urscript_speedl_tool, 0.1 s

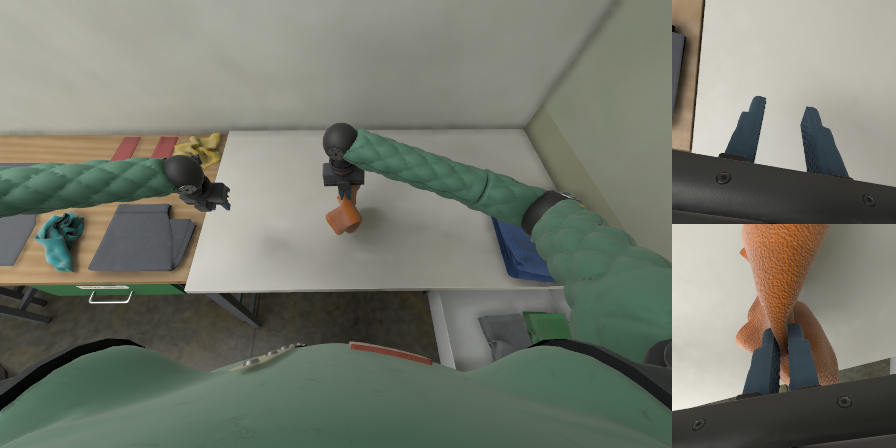R 31 657 500, 8 100 0, 100 -8 -1, 9. L -348 670 468, 0 97 26, 100 0 0, 33. Base. Head 0 58. Camera 1673, 0 86 52, 100 0 0

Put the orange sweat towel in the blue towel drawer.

speedl(in_tool([-0.017, 0.003, -0.010, 0.00, 0.00, 0.00]), a=5) # right
rq_move(244) # right
speedl(in_tool([-0.014, 0.002, -0.014, 0.00, 0.00, 0.00]), a=5) # left
rq_move(179) # left
set_base([-0.142, 0.005, -0.01])
set_head([0.00, 0.00])
